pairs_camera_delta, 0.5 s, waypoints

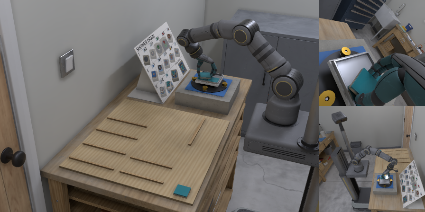R 223 -154 1895, 0 86 51, 100 0 1, 44, tips 13 8 104, 18 64 105, 3 65 105. Base. Camera 947, 2 -86 -50

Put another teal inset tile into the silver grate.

position x=+8 y=-17 z=+17 rotation rx=+0.6 ry=+10.8 rz=+13.0 grip=-15 thumb thumb_x=+1 thumb_y=+10 thumb_z=-1 index index_x=+0 index_y=-7 index_z=-1 middle middle_x=+0 middle_y=-3 middle_z=-1 | base forward=+0 left=+0 turn_left=+0.0
